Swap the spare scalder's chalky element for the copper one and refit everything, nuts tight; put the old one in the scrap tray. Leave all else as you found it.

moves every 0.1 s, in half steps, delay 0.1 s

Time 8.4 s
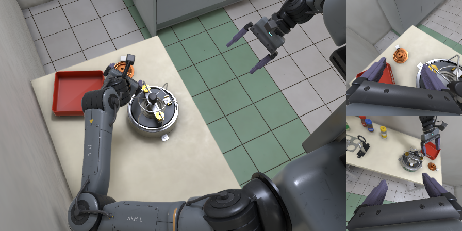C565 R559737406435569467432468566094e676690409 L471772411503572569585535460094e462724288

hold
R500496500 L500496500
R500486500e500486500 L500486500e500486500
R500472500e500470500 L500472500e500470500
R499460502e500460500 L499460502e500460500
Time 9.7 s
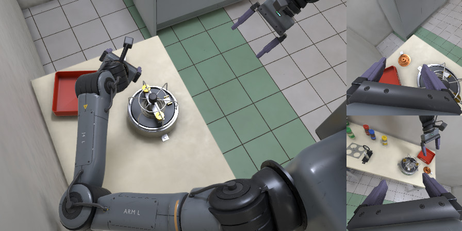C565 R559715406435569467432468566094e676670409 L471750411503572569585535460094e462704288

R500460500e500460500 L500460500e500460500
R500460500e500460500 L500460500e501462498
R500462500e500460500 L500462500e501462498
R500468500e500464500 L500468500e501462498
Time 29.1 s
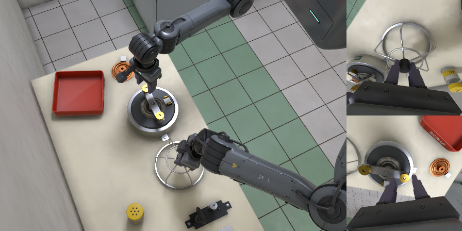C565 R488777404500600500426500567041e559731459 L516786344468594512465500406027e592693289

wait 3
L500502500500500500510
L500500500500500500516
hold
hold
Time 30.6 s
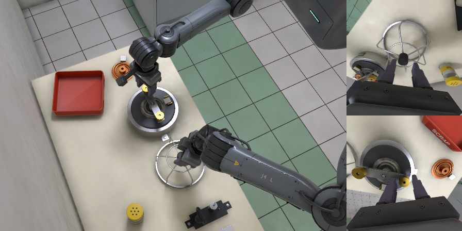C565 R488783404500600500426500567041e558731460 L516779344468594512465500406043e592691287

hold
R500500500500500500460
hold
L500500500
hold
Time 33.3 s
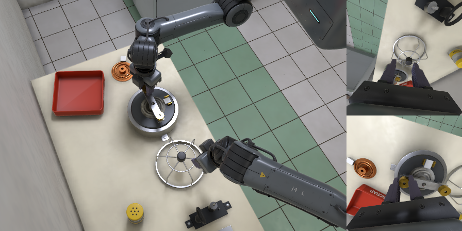C565 R488783404500600500582500443025e555729448 L531766338478594526424500435043e603679277

R500498500500392500500e500500500
R500498500500392500500e500500500
R500498500500392500500e501502498
R500498500500390500500e503502499
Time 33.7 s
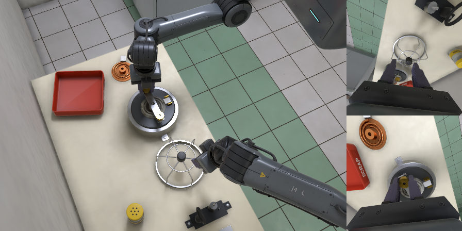C565 R488783404500600500597500523025e555728448 L531766338478594526424500435043e603679277

R500498500500390500500e500500500 L500500500
R500498500500392500500e500500500
R500498500500392500500e501500498
R500498500500390500500e501500498
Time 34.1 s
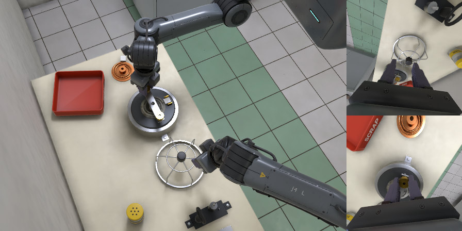C565 R488783404500600500548500588025e555729448 L531766338478594526424500435043e603679277

R500498500500390500500e501500498
R500498500500390500500e501502498
R500498500500392500500e501500498
R500498500500398500510e500500496
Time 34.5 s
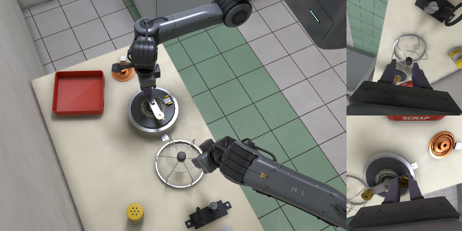C565 R488783404500600500466500594025e555729448 L531766338478594526424500435043e603679277

R500500500500436500500
hold
R500500500500498500500
hold
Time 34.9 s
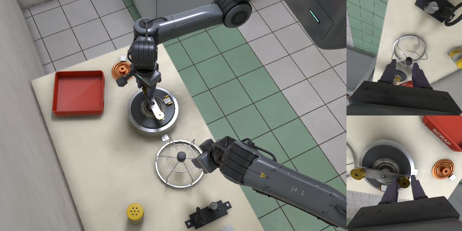C565 R488783404500600500426500567035e555729447 L531766338478594526424500435043e604679277

hold
R500500500500546500500
R500500500500594500500
R502500501500608500500
R500498500500608500500
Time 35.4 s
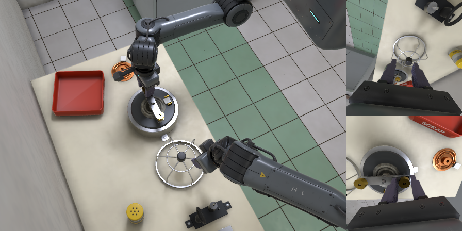C565 R488783404500600500454500589035e556729449 L531766338478594526424500435043e604679277

R500500500500608500500
R500500500500608500500
R500500500500608500500
R500500500500608500500
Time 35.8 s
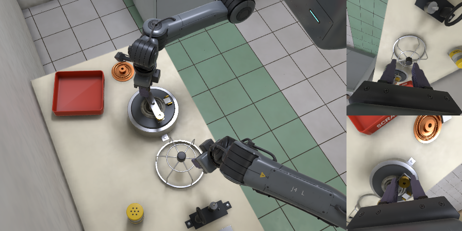C565 R488783404500600500535500594035e558730454 L531766338478594526424500435043e604679277

R500500500502608501500
R500500500502608501500
R500500500499608502500
R500500500499610502500
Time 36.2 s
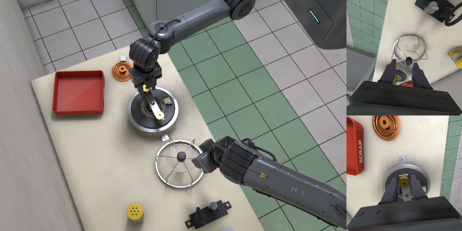C565 R488783404500600500593500537035e559731457 L531766338478594526424500435043e604679277

R500500500500608500500
R500500500500608500500
R500500500500608500500
R500500500500608500500
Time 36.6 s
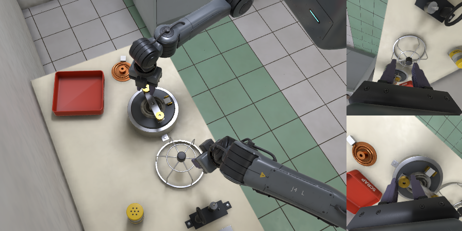C565 R488783403500600500590500456035e558731460 L531766338478594526424500435043e604679277

R500500500500608500500
R500500500500608500500
R500500500500610500500
R498500499500608500500
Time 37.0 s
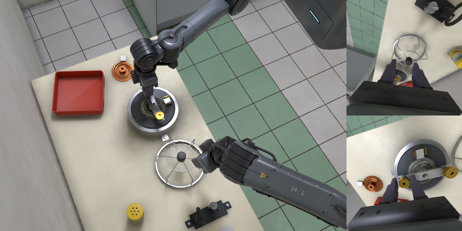C565 R488783404500600500527500404035e556731462 L531766338478594526424500435043e604679277

R500500500500608500500
R500500500500608500500
R500500500500608500500
R500500500500608500500e472494492
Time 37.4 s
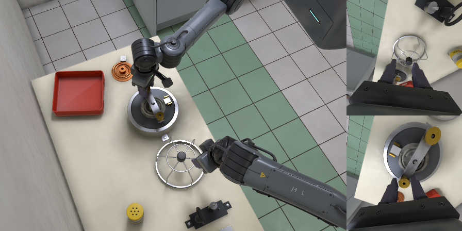C565 R488783404500600500446500416035e552730461 L531766338478594526424500435043e604679277

R500500500500608500500
R500498500500608500500
R500500500500610500500e484496495
R500500500500608500500e497498498
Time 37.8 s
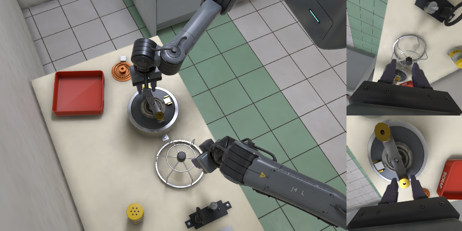C565 R488783404500600500401500483035e546729460 L531766338478594526424500435043e604679277

R500500500500608500500e500500500
R499500502500602500500e502502501
R499500502500562500500
R502500501500520500500
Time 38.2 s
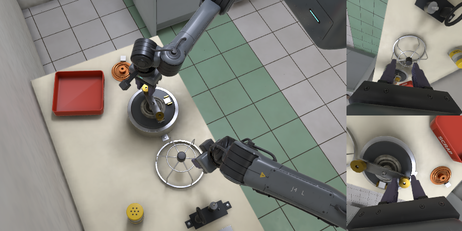C565 R487783403500600500420500560035e546729460 L531766338478594526424500435043e603679277

hold
R500500500500500500465
hold
hold
hold
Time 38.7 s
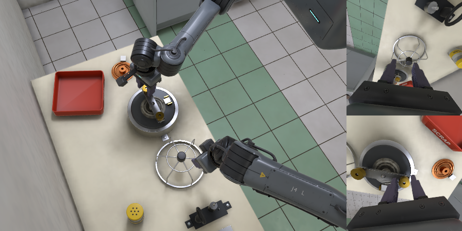C565 R488783404500600500426500567035e546729460 L531766338478594526424500435043e604679277

hold
hold
R500500500500492500500
R500500500500454500500
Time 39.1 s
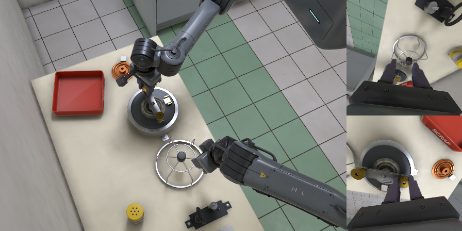C565 R488783404500600500426500567025e546729460 L531766338478594526424500435043e604679277

R500500500500412500500
R500500500500394500500
R500500500500392500500
R500500500500392500500
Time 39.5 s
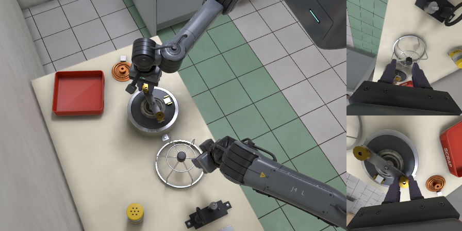C565 R488783404500600500402500518025e549730461 L531766338478594526424500435043e604679277

R500500500500392500500
R500500500500390500500
R500500500500390500500
R500500500500392500500
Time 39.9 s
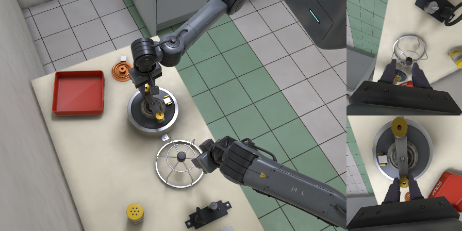C565 R488783404500600500421500439025e554731461 L531766338478594526424500435043e603679277

R500500500500392500500
R500500500500392500500
R500500500500392500500
R500500500500392500500
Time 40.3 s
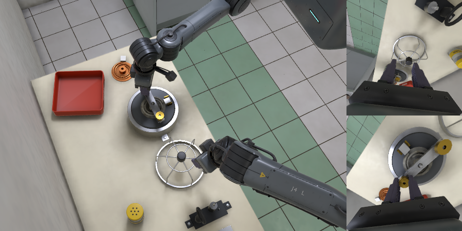C565 R488783404500600500493500400025e557731461 L531766338478594526424500435043e603679277

R500500500500392500500
R500500500500392500500
R500500500500392500500
R500500500500392500500
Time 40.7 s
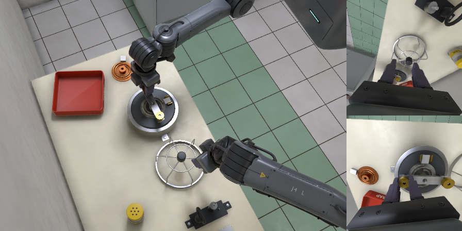C565 R488783404500600500569500428025e559731459 L531766338478594526424500435043e604679277

R500500500500392500500
R500500500500390500500
R500500500500390500500
R500500500500392500500
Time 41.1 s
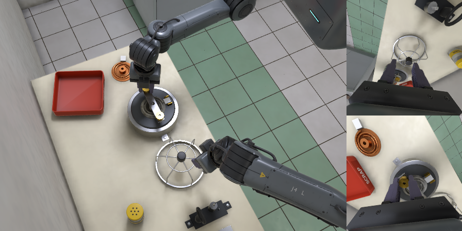C565 R488783404500600500600500503025e559731456 L531766338478594526424500435043e604679277

R500500500500392500500
R500500500500392500500
R500500500500392500500
R500500500500392500500
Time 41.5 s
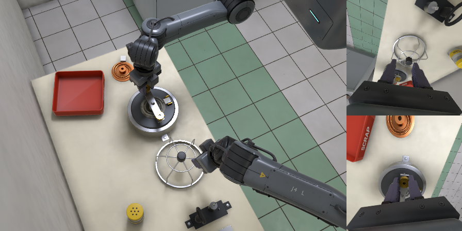C565 R488783404500600500565500576025e558730452 L531766338478594526424500435043e604679277

R500500500500392500500
R500500500500392500500e492496486
R500500500500390500500e496498495
R500500500500390500500e500500500
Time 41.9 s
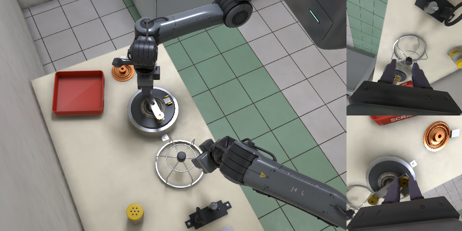C565 R488782404500600500487500599025e556729447 L531766338478594526424500435043e604679277

R500500500500398500510e500500500
R500500500500438500500
R500500500500480500500
hold
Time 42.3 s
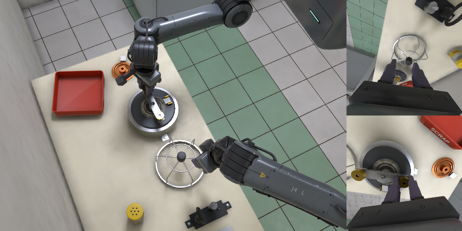C565 R488782404500600500427500568025e555728447 L531766338478594526424500435043e604679277

R500500500500500500500
hold
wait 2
R500500500500546500500
R500500500500594500500
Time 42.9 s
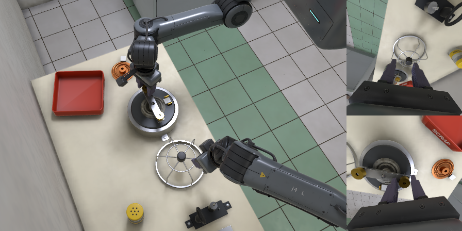C565 R488782403500600500429500571035e555728447 L531766338478594526424500435043e603679277

R500502500500608500500
R500500500500608500500
R500500500500608500500
R500500500500608500500
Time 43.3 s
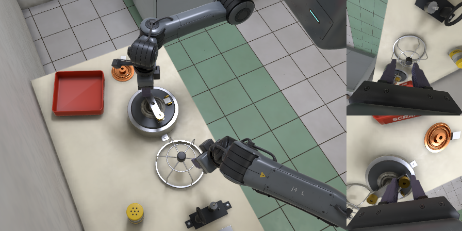C565 R488783404500600500504500600035e557730451 L531766338478594526424500435043e603679277

R500500500500608500500
R500500500500608500500
R500500500500610500500
R500500500502610501500
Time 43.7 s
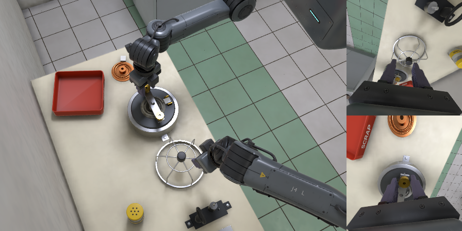C565 R488783403501600500577500564035e559730455 L531766338478594526424500435043e603679277

R500500500502608501500
R500500500500608500500
R500500500500608500500
R500500500500608500500
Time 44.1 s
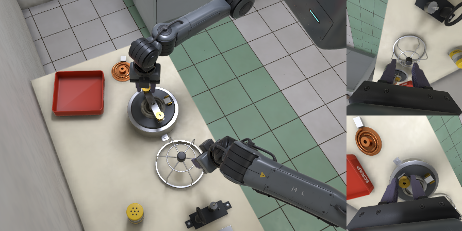C565 R488783404500600500599500485035e559731459 L531766338478594526424500435043e604679277

R500500500500608500500
R500500500500608500500
R500500500500608500500
R500500500500608500500
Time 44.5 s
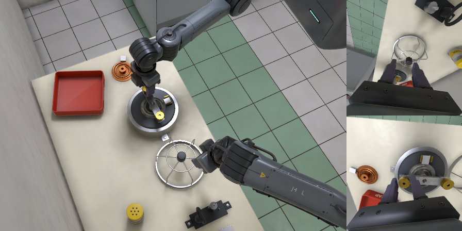C565 R488783403500600500555500416035e557731461 L531766338478594526424500435043e603679277

R500500500502608501500
R500500500500608500500
R500500500500608500500
R500500500500608500500
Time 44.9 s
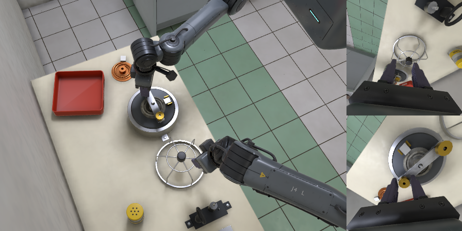C565 R488783404500600500475500403035e554731461 L531766338478594526424500435043e604679277

R497498501500608500500
R500500500500608500500e469494493
R501500498500608500500
R500500500500608500500
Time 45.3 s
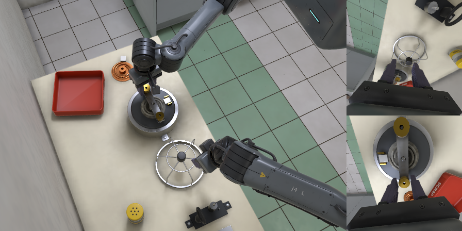C565 R488783404500600500411500454035e549729461 L531766338478594526424500435043e603679277

R499500502501608498500e483496497
R500500500500608500500e496500500
R500500500500608500500e500500500
R500500500500600500500e502500501
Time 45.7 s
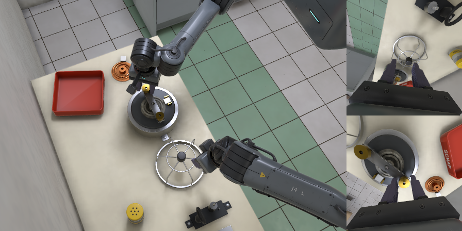C565 R488783404500600500406500535035e545729460 L531766338478594526424500435043e603679277

R500500500500562500500
R502500501500522500500
R500500500
R500500500500500500465
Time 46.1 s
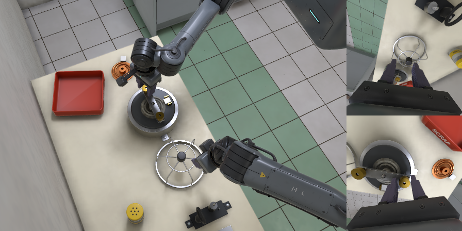C565 R488782404500600500426500568035e545729460 L531766338478594526424500435043e604679277

hold
R500500500
hold
hold
hold
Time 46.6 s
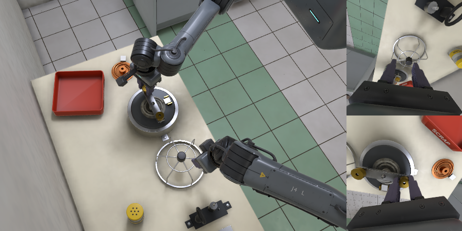C565 R488783404500600500426500568025e545729460 L531766338478594526424500435043e604679277

R500500500500492500500
R500500500500454500500
R500500500500412500500
R500500500500394500500
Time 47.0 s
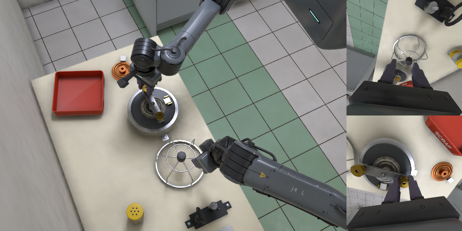C565 R488783404500600500417500555025e546729460 L531766338478594526424500435043e604679277

R500500500500392500500
R500500500500392500500
R500500500500392500500
R500500500500392500500
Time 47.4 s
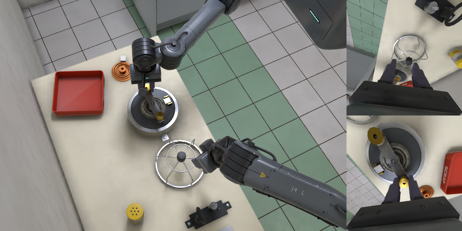C565 R488782404500600500403500476025e552730461 L531766338478594526424500435043e604679277

R500500500500390500500
R500500500500390500500
R500500500500392500500
R500500500500392500500
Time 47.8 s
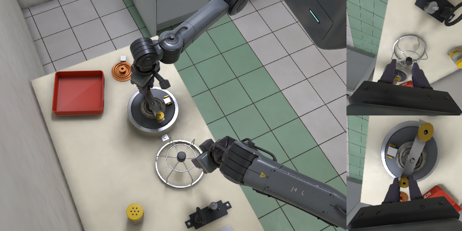C565 R488782404500600500453500412025e556731461 L531766338478594526424500435043e604679277

R500500500500392500500
R500500500500392500500
R500500500500392500500
R500500500500392500500
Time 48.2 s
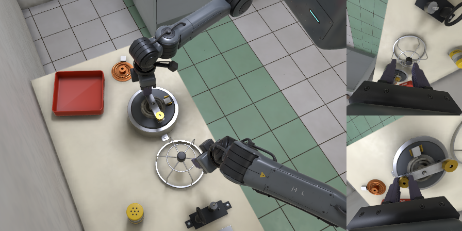C565 R488782404500600500534500406025e558731460 L531766338478594526424500435043e604679277

R500500500500392500500
R500500500500392500500
R500500500500392500500
R500500500500390500500
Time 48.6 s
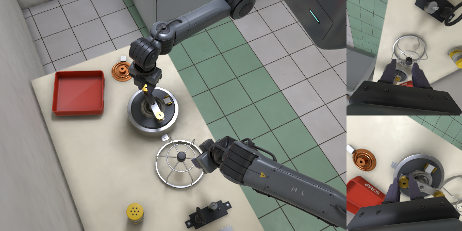C565 R488782404500600500592500462025e559731457 L531766338478594526424500435043e604679277

R500500500500390500500
R500500500500392500500
R500500500500392500500
R500500500500392500500
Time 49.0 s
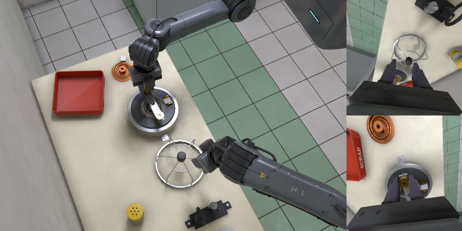C565 R488782404500600500590500544025e559730454 L531766338478594526424500435043e604679277

R500500500500392500500
R500500500500392500500
R500500500500392500500
R500500500500392500500e492494483
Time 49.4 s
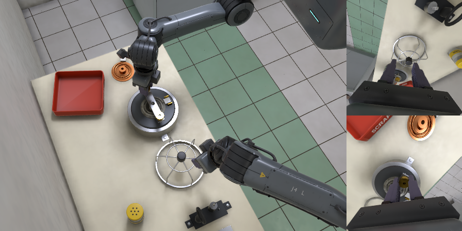C565 R488782404500600500528500596025e557729449 L531766338478594526424500435043e604679277

R500500500500392500500e496498495
R500500500500392500500e502500501
R500500500500398500510e502500501
R500500500500436500500
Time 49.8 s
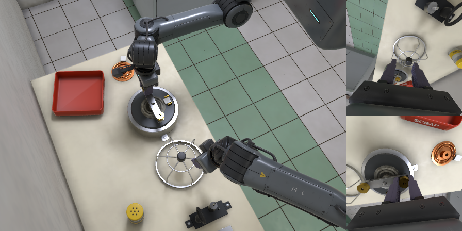C565 R488782404500600500448500585025e556729447 L531766338478594526424500435043e604679277

hold
hold
hold
R500500500500500500500
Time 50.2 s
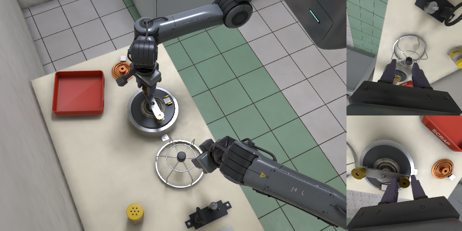C565 R488782404500600500426500567035e555728447 L531766338478594526424500435043e604679277

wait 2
R500500500500546500500
R500500500500594500500
R500500500500608500500
R500500500500608500500
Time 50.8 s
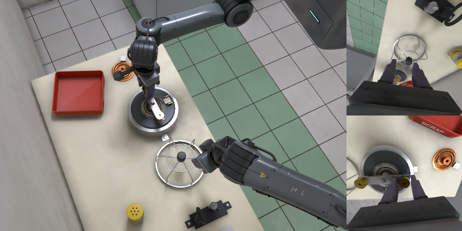C565 R488782404500600500454500589035e557729449 L531766338478594526424500435043e604679277

R500500500500608500500
R500500500500608500500
R500500500500608500500
R500500500500608500500
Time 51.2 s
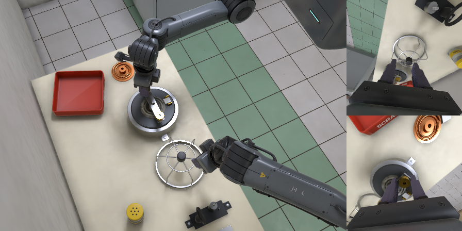C565 R488782404500600500535500594035e559730453 L531766338478594526424500435043e604679277

R500500500500608500500
R500500500502608501500
R500500500502610501500
R500500500500608500500
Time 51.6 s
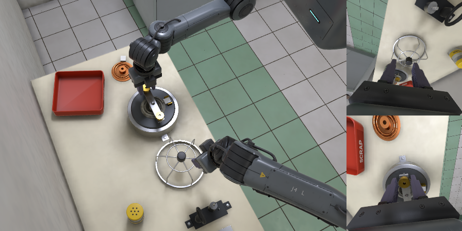C565 R488782404500600500593500537035e559731457 L531766338478594526424500435043e604679277

R500500500500608500500
R500500500500608500500
R500500500500608500500
R500500500500610500500
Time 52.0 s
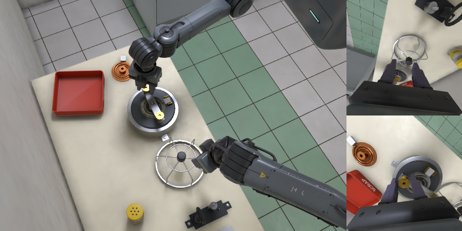C565 R488782404500600500590500456035e558731460 L531766338478594526424500435043e604679277

R500500500500608500500
R500500500500608500500
R500500500500608500500
R500500500500608500500
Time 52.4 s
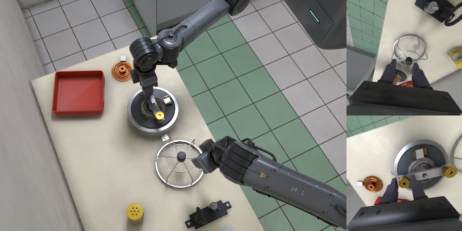C565 R488782404500600500527500404035e556731461 L531766338478594526424500435043e604679277

R500500500500608500500
R498500499500608500500
R498500499500608500500
R500500500501608498500e467494496
